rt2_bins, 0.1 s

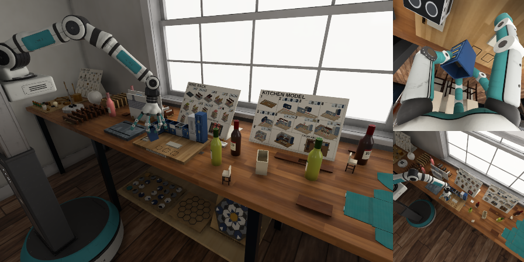R 405 -497 116, -25 0 -97, -45 -88 12, 48, tips 0 -32 147, 94 -31 143, 19 27 146, -18 26 146, -95 -31 143. Base. Camera -284 -1329 614, 71 54 -45, 58 -81 -6

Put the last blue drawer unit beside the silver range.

0 128 132 132 123 119 97 200 128 128 127 126 129 128 128 128 128 127 128 128 128 128 128 128 128 128
